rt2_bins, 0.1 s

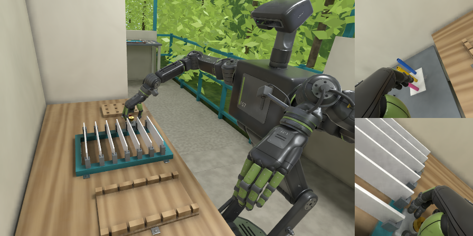R 451 -437 903, 0 0 -100, 100 0 0, 31, tips 16 25 124, 24 71 126, 6 70 125, -10 41 66, -22 39 60. L 349 338 1106, 0 0 -100, -97 -25 0, 96, tips 15 12 123, 21 -106 124, 4 -106 125, -13 -107 122, -28 -104 102. Base. Camera 667 615 1434, -36 -83 -43, -93 37 7

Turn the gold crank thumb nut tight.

0 128 123 128 128 128 128 173 127 126 129 128 128 128 128 128 128 128 128 128 128 128 128 128 128 128 128 128 128 0 128 128 128 128 128 128 128 128 128 128 128 128 128 128 128 128 128 128
